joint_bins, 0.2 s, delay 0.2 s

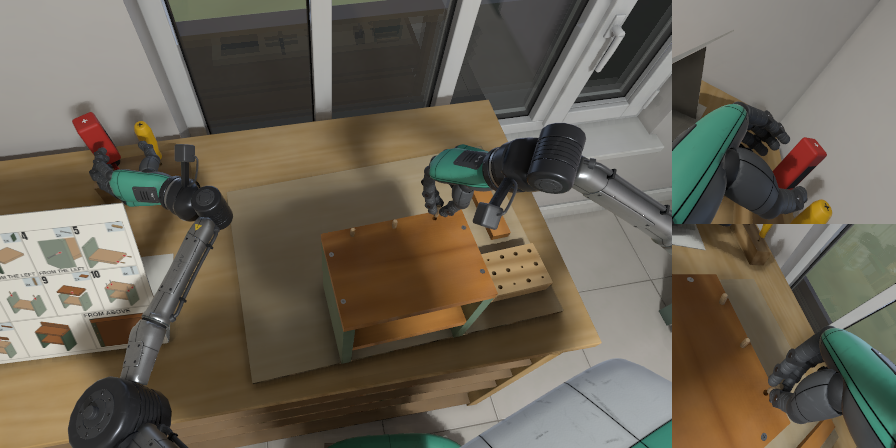R joints 87 35 -60 108 76 -83 24, 475 -15 267, -1 0 -100, 71 70 0, 0, tips 15 38 124, 24 52 126, 6 53 125, -10 40 65, -21 39 58. L joints 54 54 -49 85 -17 -83 162, 645 522 227, 89 40 -21, 38 -92 -13, 52, tips 15 -13 124, 21 -80 125, 4 -81 125, -13 -81 121, -27 -82 109. Torso joints 277. Base. Camera 98 175 880, 50 -3 -87, -6 -100 1

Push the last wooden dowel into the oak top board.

127 128 128 128 127 129 128 1 128 128 128 128 128 128 128 128 128 128 128 128 128 128 128 128 128 128 128 128 128 128 138 128 128 128 128 128 128 128 128 128 128 128 128 128 128 128 128 128 128 128
